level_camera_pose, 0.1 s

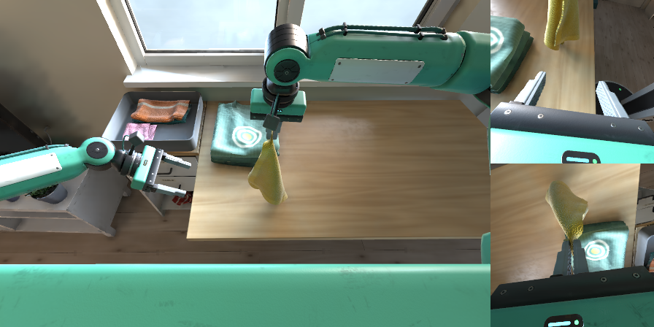R 68 383 365, 0 99 10, -100 -1 7, 5. L -175 504 307, 85 53 0, 0 0 -100, 81. Base. Head 0 54. Camera 1459, 0 81 58, 100 0 0
R517596341500599510400499507005 L456626327585553500500500400081 B500500500 E500500

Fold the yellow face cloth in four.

R517596341500599510400499507007
